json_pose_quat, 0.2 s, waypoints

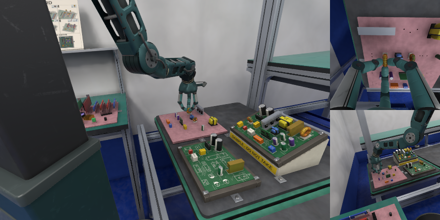R 531 -85 4, 0 0 -100, -99 -16 0, 12, tips 0 -14 152, 12 7 152, -12 7 152. Base. Camera -208 -304 334, 83 40 -40, 41 -91 -6
{"arm": {"position": [0.531, -0.085, 0.004], "rotation": [0.001, -0.762, 0.648, 0.001], "gripper": 0.012, "thumb": [0.000, -0.014, 0.152], "index": [0.012, 0.007, 0.152], "middle": [-0.012, 0.007, 0.152]}, "base": [0.000, 0.000, 0.000]}

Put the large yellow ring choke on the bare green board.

{"arm": {"position": [0.523, -0.090, 0.013], "gripper": 0.000, "thumb": [0.000, -0.008, 0.149], "index": [0.006, 0.004, 0.148], "middle": [-0.004, 0.002, 0.148]}, "base": [0.000, 0.000, 0.001]}
